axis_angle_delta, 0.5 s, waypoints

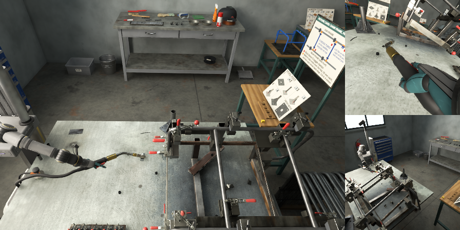R 167 629 67, -47 5 -88, 28 95 -10, 8, tips 17 56 92, 19 118 84, 7 33 73. Base. Camera 980 1083 1198, -76 2 -66, 0 100 3

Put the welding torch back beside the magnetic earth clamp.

position: 2.5 -2.3 4.7; rotation: -0.56 0.24 -0.79 17.1; gripper: 0.0; thumb: -0.7 0.8 -0.5; index: -0.1 -0.1 0.1; middle: 0.0 -0.4 -0.9
base: 0.0 0.0 0.0
